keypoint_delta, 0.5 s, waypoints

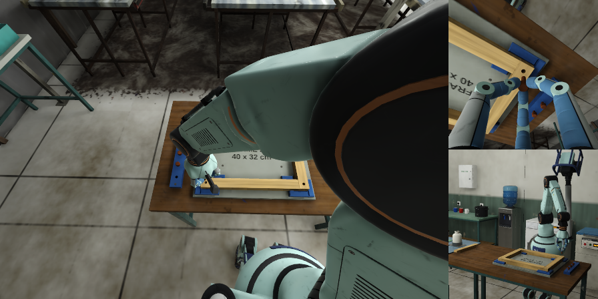R -70 566 208, -1 100 0, -100 -1 2, 12, tips 0 -14 146, 12 7 146, -13 7 146. Base. Camera 669, 0 87 48, 100 0 0

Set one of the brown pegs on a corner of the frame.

R501508500490499500514500499t500511494i485492491m515492492 B500500500
